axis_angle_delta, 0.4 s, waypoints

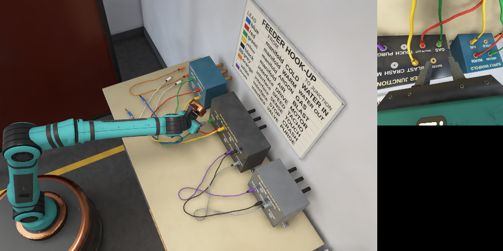R 918 -263 152, 76 8 -65, -11 99 0, 41. Camera 374 -826 1352, 34 40 -85, 79 -62 3

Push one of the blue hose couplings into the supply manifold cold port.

position: -3.2 8.9 -1.0; rotation: 0.02 -0.01 1.00 34.5; gripper: 5.2
